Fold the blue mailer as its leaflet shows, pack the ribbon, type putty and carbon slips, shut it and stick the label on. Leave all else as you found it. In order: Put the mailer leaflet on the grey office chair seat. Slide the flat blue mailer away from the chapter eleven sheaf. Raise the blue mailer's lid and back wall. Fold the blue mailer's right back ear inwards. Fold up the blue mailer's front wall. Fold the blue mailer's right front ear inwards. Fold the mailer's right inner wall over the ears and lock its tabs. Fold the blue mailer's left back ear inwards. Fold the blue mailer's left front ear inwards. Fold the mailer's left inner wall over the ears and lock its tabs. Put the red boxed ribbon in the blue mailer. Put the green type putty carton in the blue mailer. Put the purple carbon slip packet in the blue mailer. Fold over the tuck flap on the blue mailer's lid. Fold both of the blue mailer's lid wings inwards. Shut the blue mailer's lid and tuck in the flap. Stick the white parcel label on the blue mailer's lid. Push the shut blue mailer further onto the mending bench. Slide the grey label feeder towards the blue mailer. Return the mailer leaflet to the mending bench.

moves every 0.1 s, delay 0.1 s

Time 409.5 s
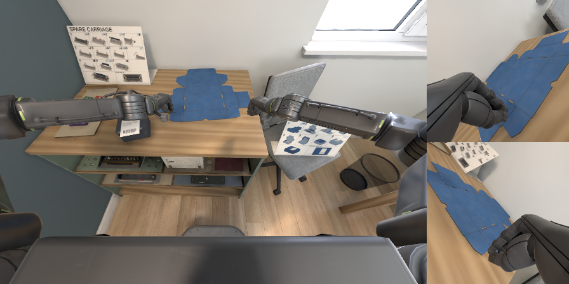C555 R540608366486595528455469584000t512535604i518542605m503541605r489542602l477544592e611556284 L455601362508595530474531408000t512466605i518458605m504459605r490458602l477456592e388542284 E500554

hold
hold
hold
hold
hold
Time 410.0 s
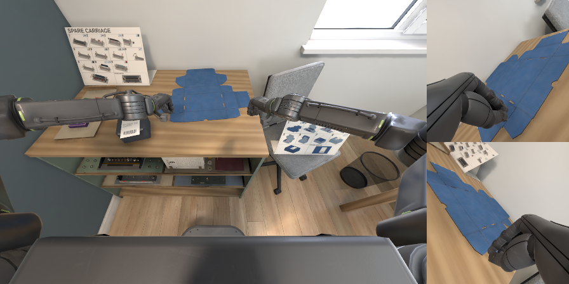C555 R539609366485595528455469584000t512535604i518542605m503541605r489542602l477544592e609556285 L454601362508595530474531408000t512466605i518458605m504459605r490458602l477456592e386542284 E500554

Lt501496498i500502499
hold
hold
R486506513 L504510513
R472513527 L507520527
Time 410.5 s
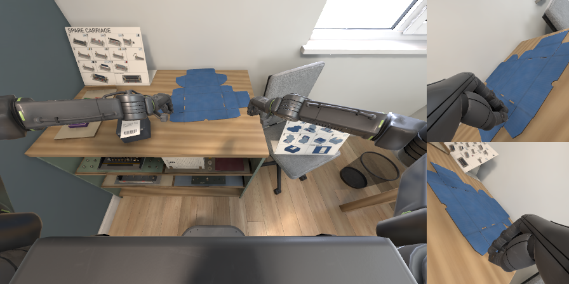C555 R539609368485595528455469584000t512535604i518542605m503541605r489542602l477544592e609557286 L454601363508595530474531408000t512467604i518460605m504459605r490458602l477456592e387543285 E500554

R461518538 L510528538
R458518541 L511530542500501499500
R457516541500500500500 L513529542e533516530
R458515541 L514528541
R460516541 L514528539
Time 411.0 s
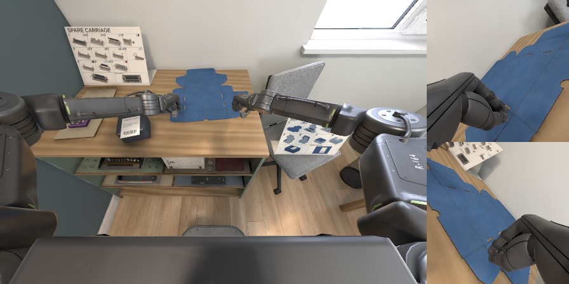C555 R521617385485595526455470584000t512535604i518542605m503541605r489542602l477544592e589562301 L459614380509595529473530408000t512467604i518460605m504459605r490458602l477456592e400549297 E500554

R464517539 L513527536501499500500
R475511528 L510519525i500499500
R487504514
Lt500495499
L501499499
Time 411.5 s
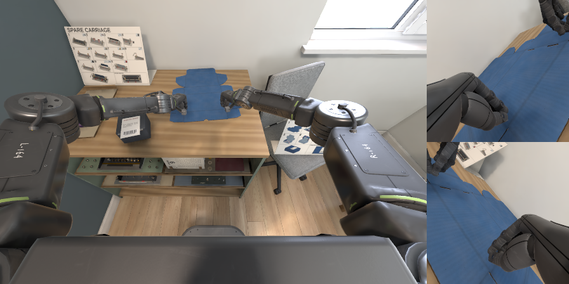C555 R512622395485595527455470584000t512535604i518542605m503541605r489542602l477544592e573563307 L463622390509595529474531408000t512467604i518460605m504459605r490458602l477456592e410555302 E500554

hold
Lt501496498
R500508499 L500507499
R500520498 L500520499
R500527498e488515500 L500528499
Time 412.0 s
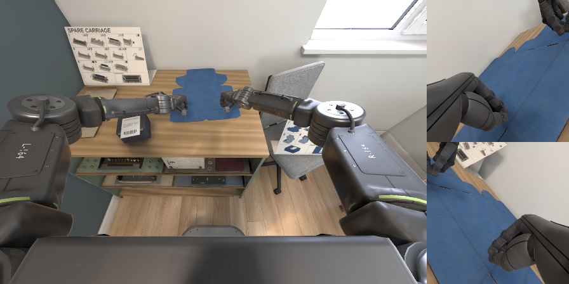C555 R512624396485595527455469584000t512535604i518542605m503541605r489542602l477544592e572565308 L463624390509595530474531408000t512467604i518460605m504459605r490458602l477456592e410557303 E500554

R500525498e488513500 L500526499
R504517493500501500500e500512497 L504517495501501501500
R511509483500503500500e518512491 L511508489501503501500i501499500
R518505475500504500500t501508497i499494498m500498499 L517505483500504500500t503484493i500507496m500505497
R521504470500505500500t503520489i498484493m501493496 L520504478499505500500t506473484i499515492m501510495
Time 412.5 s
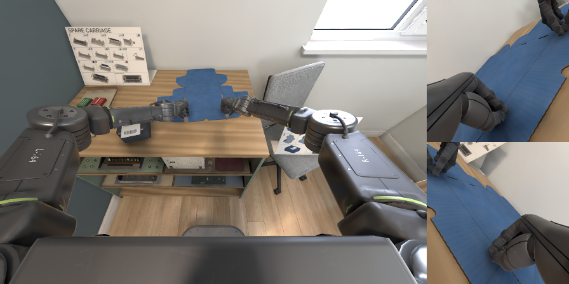C555 R514631392486595528457469585000t512538603i518544606m503543606r489542602l477544592e576571306 L466630388509595530472532409000t510463602i519460605m503457605r490458602l477456592e411562303 E500554

R520503468500504500500t506532478i497476487m501488493 L519504474499504500500t508467477i497518489m501512493e495502497
R517503466500504500500t507532478 L517503471499504500500t507469478e493502496
R514502465500503500500 L515503470t508470479i499516490e491503494
R512502464499503500500 L512503468500503500500t508471480e489503493
R511502463 L510503467e489506492
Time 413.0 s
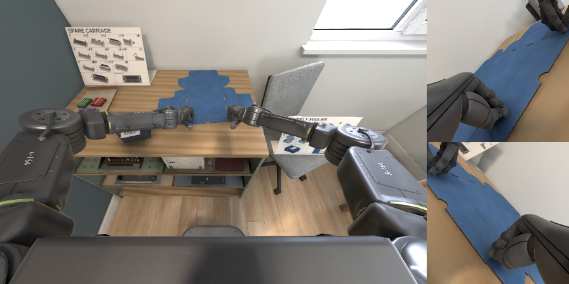C555 R521631378487595529462468587000t511542601i518539604m504543605r489542602l477544592e589576297 L472631377510595530467532411000t510458600i517465602m504455606r490458602l477456592e407563301 E500554

R509502462499502500500 L508503466499502499500e488506491
R508502462 L507503465499502499500t508471480e488505491
R506502462 L506503464t507477486i499511494m501513494
R505502463499501500500t505523485i499486493m500489495 L505503464499502500500t505485491i500507497m500511495
R504502463t503516490i500490495m500492496 L504503464t503493496i501503499m500509497
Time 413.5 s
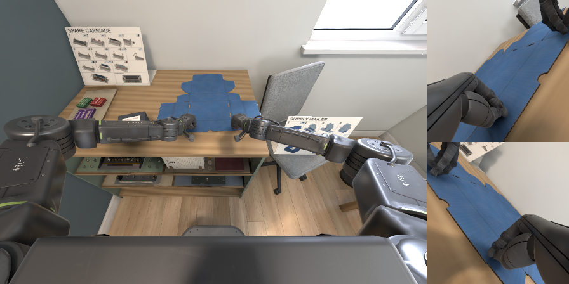C555 R524631363488595529464468588000t511542601i517539604m504543605r489542602l477544592e599578289 L475630363512595530465532412000t509457601i516463603m502454606r490458602l477456592e401565296 E500554

R503502462499501500500t502508495i501495498m499494498e514503484 L503503463t502501500i502499501m501506498
R502502462t502499499i504499500m499497499e514502484 L502503462t503504501i503497501m502505499
R502502462t503496500i505502501m500497500e512502485 L501504462
R502502462e512503484 L501504462
R501502468e509503487 L500504468
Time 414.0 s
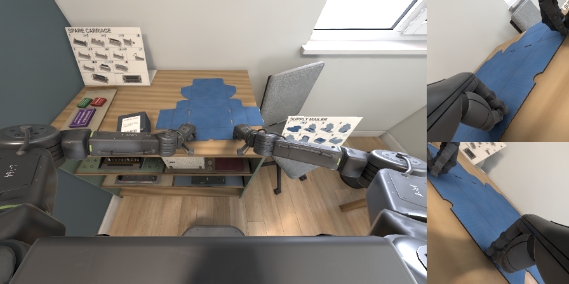C555 R525631347488595529465468588000t510538601i520539605m502545607r489542602l477544592e605580281 L476630348512595530464532412000t509461601i519462604m502454607r490458602l477456592e396567292 E500554

R500503480m501497499e505502493 L500504480t501501500i501497501
R500499491 L500500490
R500491496m501496498 L500492496
R503487507i500502501 L497488506
R508488522t501500501 L492488522e500486504
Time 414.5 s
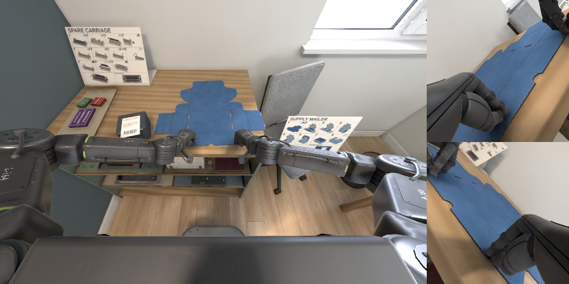C555 R525628343488595529464469588000t510537601i519539605m502543606r489542602l477544592e607578279 L476629343512595529464531412000t509462601i519462604m503457606r490458602l477456592e394566290 E500554

R513493535m501498499 L487493535m501503498e502485506
R516497542 L484497542
R517498544 L483498545
R518498544t501501500 L483498545
R515497536501501500500i499499500 L486497536
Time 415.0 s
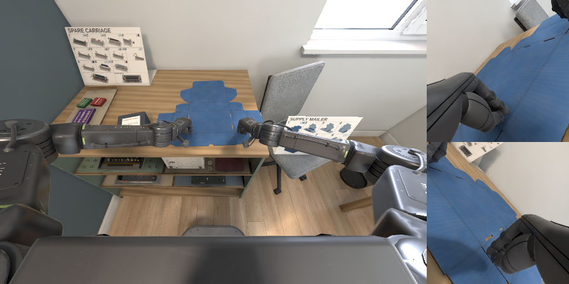C555 R532627360488595528464470588000t510537602i519541605m503543606r489542602l477544592e605574284 L469627360512595528464531412000t509462601i519462604m503457606r490458602l477456592e396562293 E500554

R509498521 L492498521i501497501
hold
R501499501
hold
hold
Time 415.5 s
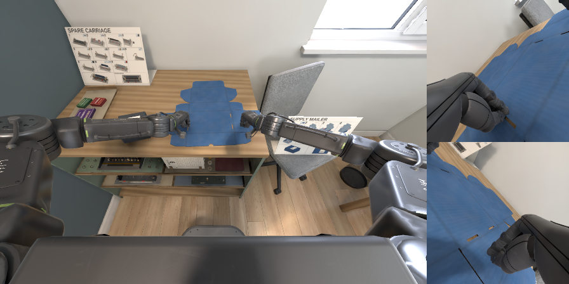C555 R534627366488595529465469588000t510537602i519540605m503543606r489542602l477544592e604574285 L467627366512595529464531412000t509462601i519462604m503457606r490458602l477456592e397561294 E500554

Lm500503499
hold
hold
Li501497501
L500500499
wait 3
R505501518498498499500 L488500516499500501500
R510502538497497498500e483483523 L476501533497501501500e510485512
R514502553496496498500 L467502546496500501500e517479516
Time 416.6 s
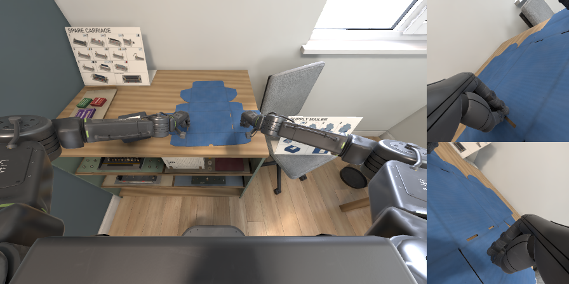C555 R535627369489596527464470588000t510537602i519540605m503543606r489542602l477544592e602572289 L465627369511595528464530412000t509462601i519462604m503457606r490458602l477456592e398560295 E500554

R516502557496496498500 L465502550496500501500
R516500557497496498500e461475535 L466501549496500502500
R517497555498497498500e457490531 L467500546497500502500
R514495546500498498500e461505522 L473497538
R509496533500499499500e468514513 L481494528
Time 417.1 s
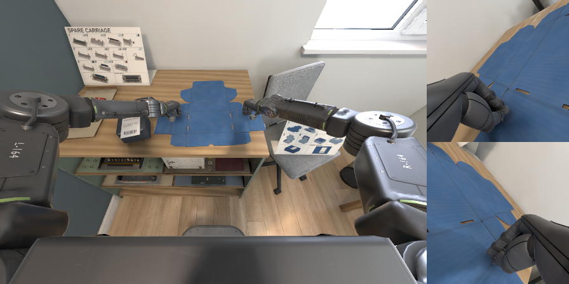C555 R542629392490597520458477588000t510537602i519540605m503543606r489542602l477544592e587564302 L451630389510597521463523410000t509462601i519462604m503457606r490458602l477456592e412549304 E500554

R506498521500499499500 L488495520500500501500e529496512
R505500516499499499500 L489497515e520505509
R504499515 L489500513498500502500
R504500516499499499500 L489501512
R504501514 L490502512
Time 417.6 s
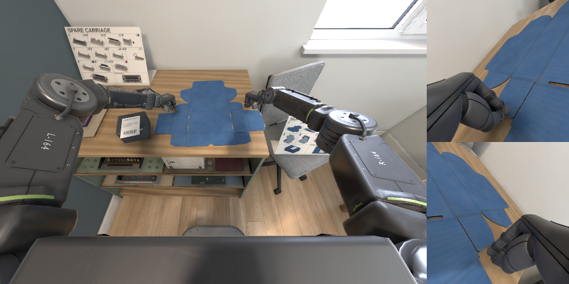C555 R544628403490598519456479587000t510537602i519540605m503543606r489542602l477544592e575569305 L445628398509598520462522410000t510462601i519462604m503457606r490458602l477456592e421550308 E500554

R503509507499499500500 L493508507
R501513499 L496514500500499500500
R500511488t501500500 L499512489
R501505478501500499500 L501506479
R503503468 L504506471499501500500
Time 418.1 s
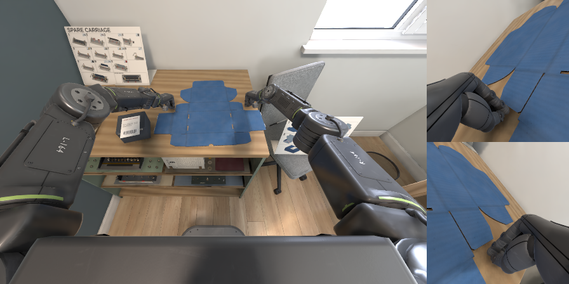C555 R545631405490598518455479587000t510537602i519540605m503543606r489542602l477544592e573572306 L443631400508598520463522410000t510462601i519461604m503455606r490458602l477456592e420553308 E500554

R505504462500501500500e552481484 L506506469499502500500
R505504459499502501500e546476484 L507506468499503500500
R506504456498502501500t501504498i500498499m500496498e541477483 L507506468i500502499m501505498r500504500l500504500
R506504455498502501500t502506498 L508505467498503499500
R506504456498502501500t502505499i499496498r500496500l500497500 L508505467498503500500
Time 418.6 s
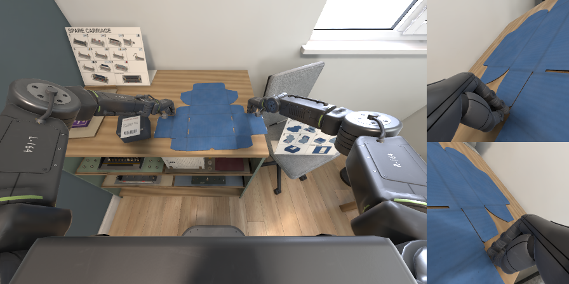C555 R548631390492598520457478588000t510537602i519539604m503543606r489542602l477544592e593563299 L445631388508598521461522411000t510462601i519463604m503456606r490460603l476458592e409548303 E500554

R506504457498502501500t503503500i499498499l500496500 L508505468499503500500i501496502m500504499r500497500l501497500e484495490
R506504457499502501500t503503500 L508505468499503500500
R506504458499503500500 L508505468499503499500i501499500m500505499r500501500l500501500
R506504458 L509505468498503499500
R506504458499503500500t504504500 L508505467498503499500i500498501m501504499r500502500l500502500
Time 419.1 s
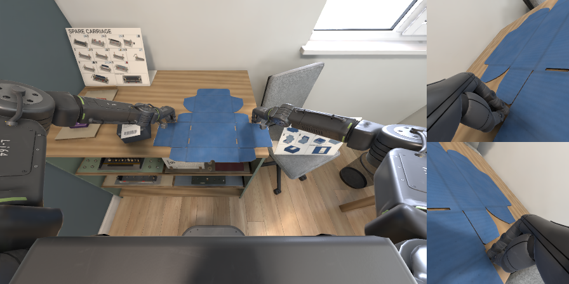C555 R551632374492598520460479589000t509537602i518537604m503544606r489538602l477540592e606567287 L448632376509598520457522412000t509462601i519463604m503456606r490460603l477458592e401546299 E500554

R506504459 L508505467498503500500i500498501m501505499r500499500l500498500
R507504459499502501500 L508505467499503500500i500497501m501504499l500497500
R506504461499502501500i499498499 L508505469499503500500i500501500r500501500l500501500
R504504471m501495498 L506505478i501499500r500500499l500501500e490507492
R502502484t504504499 L504503488i501501500r500502500l500502500
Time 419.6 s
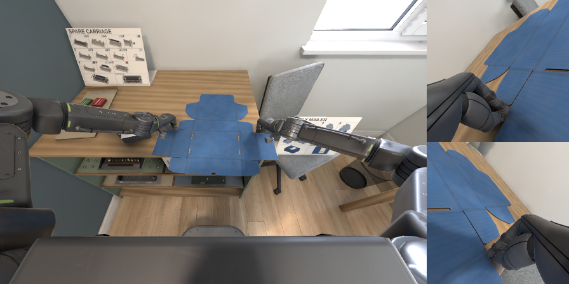C555 R554632358493598521464478591000t509538603i518538604m502544606r489538602l477540592e614568275 L451632363510598520454522414000t509462601i519463604m504456606r490461602l476459592e396546294 E500554

R501492496 L501494497r500501500
R500483503498501501500t504503499e501488504 L504485500499500499500e498491497
R497482506497506504500t504496501i501506502m500503500r499508502l498507502e499491506 L517483487505502496500t501502501i500498501m500502499r500498500l500498500e486512487
R495489505496512508500t503482502i501522504m500514501r499518502l497518502e496498507 L532488469512503493500t501505502i500493503m500498499r500493500l500495500
R494497506495517510500t503473502i502530502m500523500r500527500l500527500 L540494456517504491500t500507502i500487504m500494500r500491500l500491500
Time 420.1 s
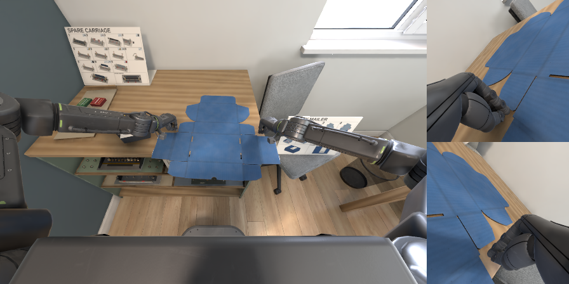C555 R553627357491598518468480593000t509536603i518540605m503545606r489543603l475544593e614565275 L455627359512597521453525415000t510463602i520462604m504457606r490461602l477459592e391548289 E500554

R494500507494518511500t502476501i500525500m501517499r501523499 L543497452519503490500i499491501m500495499l500493500
R495500510493518512500i499515498m501514498l501513499 L544498452520502489500t500504501i499493501r500495500l500495500
R496500510492518513500i499507498r501507499l502507499 L545499451520501488500t501502500i499495500l500497500e501551486
R497499511492517513500m500504500 L547499451520499488500t501501500e511549494
R498498512492517513500 L548499450519498488500i500495500e519548500
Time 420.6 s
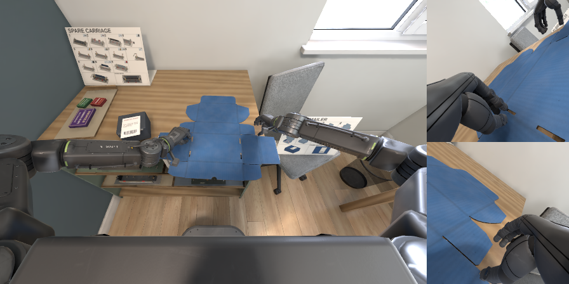C555 R551627361478597512497487599047t512510605i518569606m504569605r490570602l476570592e612568279 L474627340526585546456553428005t511470603i518454607m504452605r490451602l477450592e388570282 E500554

R499498513492516512500 L549499451517497489500t501500501i500496500e528550503
R500498513491516513500 L549500451515496490500i500496500
R500497513491516513500 L550500452512495492500t502499501i500496500e540559495
R501497513490516513500 L548500456510494493500t501499500i500496499e541562484
R501497513490515513500 L533500469506495495500i500496500e530546483
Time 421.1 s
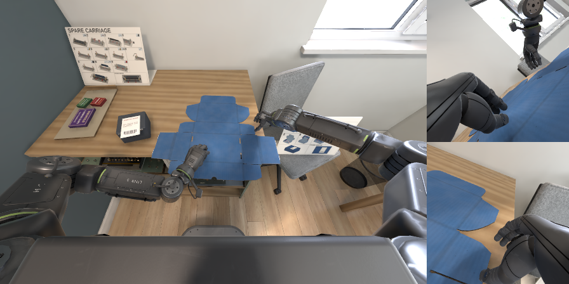C555 R550626366461592507523502597048t512509605i518570605m504570605r490570602l477571592e608569283 L495626321533568565468573440005t512470604i518453607m504451605r490451602l477449592e403594281 E500554

R501497513490515514500 L517500484i500498499e516524488
R501497513490515514500 Li500501499
R501497513490514514500
R502497512490514514500 L499500499
R503497512489513514500
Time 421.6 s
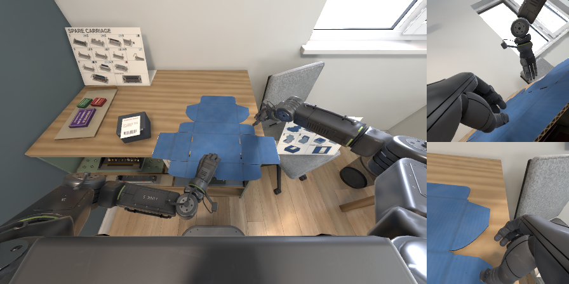C555 R550625372444583504541524588048t512509605i518570605m504570605r490570602l477571592e605570286 L502626315533564569473577442005t512469604i518451606m504451605r490451602l477449592e407600278 E500554

R503496511489513514500
R503497511489513514500
R502497510489513514500
R503497509489513514500
R503497509489513515500
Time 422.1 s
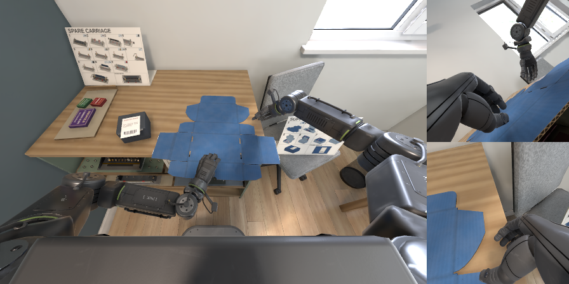C555 R551624377428569503549548573048t512509605i518570605m504570605r490570602l477571592e601571289 L502626315533564569473577442005t512469604i518452606m504451605r490451602l477449592e407600278 E500554

R503498508489513515500
R503498508489513515500
R503498507489512515500
R504498506489512515500
R503499505489512515500
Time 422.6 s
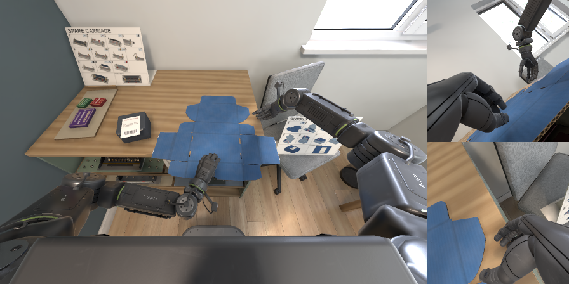C555 R552622381415552508547570554048t512509605i518570605m504570605r490570602l477571592e597573292 L502626315533564569473577442005t512469604i518452606m504451605r490451602l477449592e407600278 E500554

R503499504489512515500
R503499504489512515500
R503499503489512515500
R503499502489512516500
R503499500489512516500
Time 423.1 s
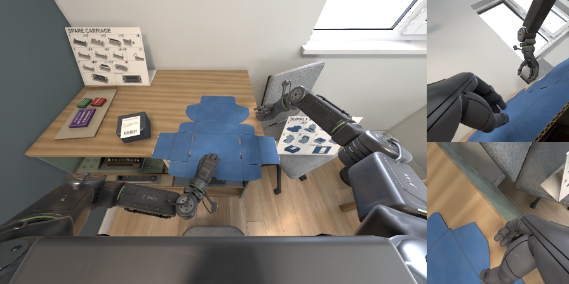C555 R554622384407533517537587532048t512509605i518570605m504570605r490570602l477571592e594576293 L502626315533564569473577442005t512469604i518452606m504451605r490451602l477449592e407600278 E500554

R502499500490511515500
R501499499493508510500
R500500499
hold
R500499499
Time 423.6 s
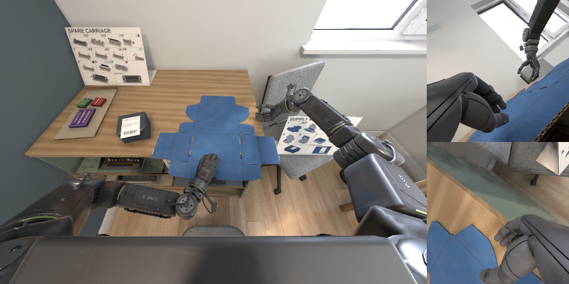C555 R554621384405520526525595518048t512509605i518570605m504570605r490570602l477571592e593577293 L502626315533564569473577442005t512469604i518452606m504451605r490451602l477449592e407600278 E500554

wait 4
R499498499
hold
hold
hold
L501505500
L502510500e504508494
Re500497502 L502512500500499500500e503511491
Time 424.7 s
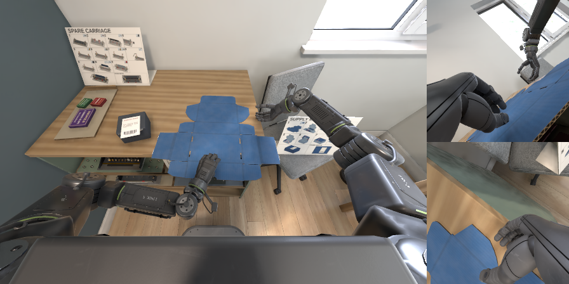C555 R554621385406520526525595518048t512509605i518570605m504570605r490570602l477571592e593577293 L502627315533564569473577442005t512469604i518452606m504451605r490451602l477449592e407601278 E500554

L501511500e502510490
L500510499e501508490
L499509499t500502501e500507491
Le500505494
Lt500504501
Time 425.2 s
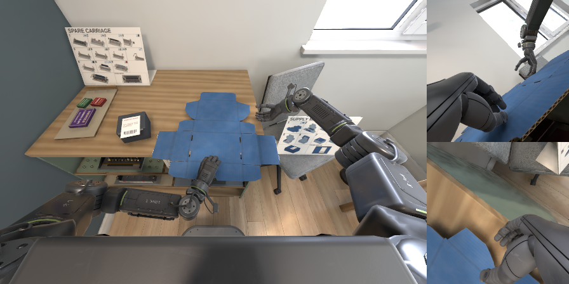C555 R554621385406520526525595518048t512509605i518570605m504570605r490570602l477571592e594576293 L502631315533564569473577442002t513467604i518452606m504451605r490451602l477449592e408604274 E500554

L500501500t500505501
hold
Lt500506502
hold
Lt500506502
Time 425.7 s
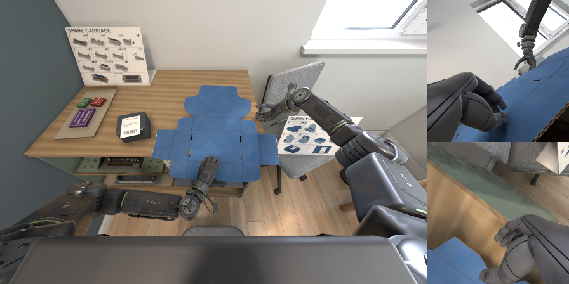C555 R554621385406520526525595518048t512509605i518570605m504570605r490570602l477571592e594576293 L503632316533564569473577442004t513468604i518452606m504451605r490451602l477449592e408605273 E500554

hold
hold
hold
R486498500
R472498501
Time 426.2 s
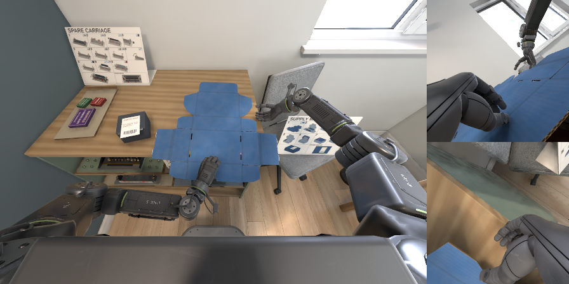C555 R554621385406520526525595518048t512509605i518570605m504570605r490570602l477571592e594576293 L503632316533564569473577442006t513470605i518452606m504451605r490451602l477449592e408605273 E500554

R461498502 Lt500504500
R459498503500499500500
R458498502
R462498502 L499499499
R473499501 L499492499e498501495
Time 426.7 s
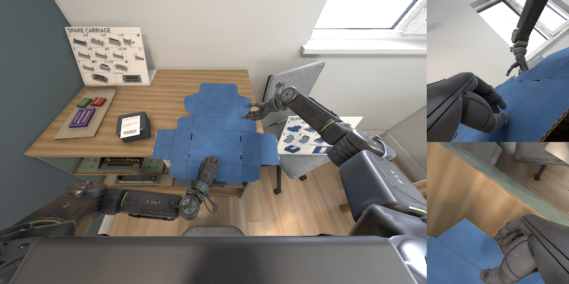C555 R538620386405520525525595518048t512509605i518570605m504570605r490570602l477571592e588577297 L503632315533564569473577442006t513470604i518452606m504451605r490451602l477449592e408605273 E500554

R486499500 L500485502t499503501e497502493
L505484518
L510487537t500498500
L517495549
R500498498501499500500i500499500 L521504550t500497499e525497525
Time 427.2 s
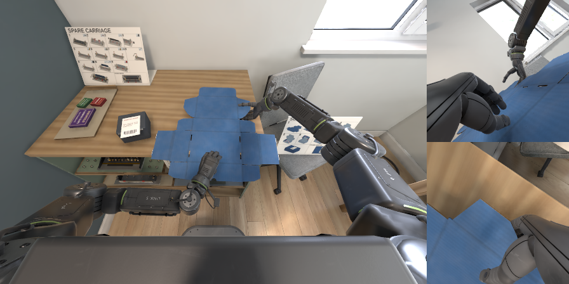C555 R533620386405520525525595518048t512509605i518570605m504570605r490570602l477571592e587577298 L505627323532564569473577442008t512472605i518452606m504451605r490451602l477449592e410604276 E500554

R499490494507496499500 L516510535
R499481489514493497500 L509512517
R499475484519491496500e526495485 L502510504
R498473482521490496500e527494483 Lt499507503
R498474481522489496500 Lt499510504
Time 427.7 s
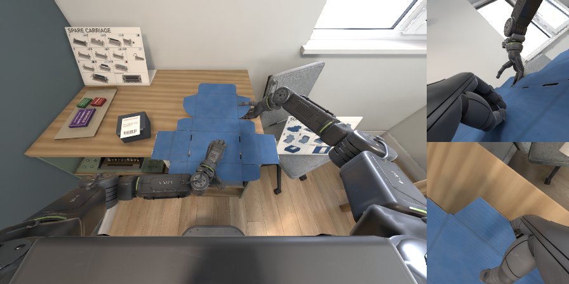C555 R533614383404520521526590535048t512509605i518570605m504570605r490570602l477571592e595576293 L510630334533564569473577442000t513461601i518452606m504451605r490451602l477449592e415605280 E500554

R498476480521489497500 Lt499514505
R498478478521489497500 Lt499517505
R498480476520488497500 L500504502500500501500t499519505
R498482474520488497500 L500505502t499522506
R499484473520487497500i499497500 Lt499524506
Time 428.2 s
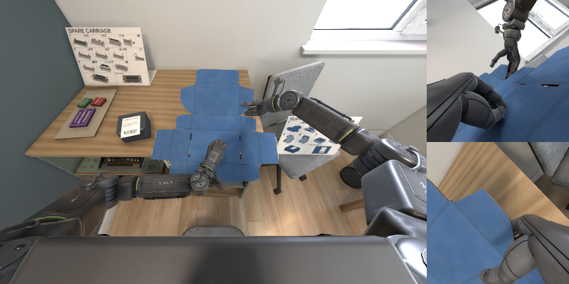C555 R532605374403520511522572566049t512509605i518572605m504571606r490570602l477571592e604575285 L510630335533564570473577442000t513459601i518451606m504451605r490451602l477449592e415605280 E500554

R499486472520487497500i499496500 Lt499526506
R499489471520487497500 Lt499528506
R499491471520488498500i500495500m499497499r499499500 Lt499530506
R499493470520488498500 Lt499532505
R500495470521488498500r500497500 Lt499533505
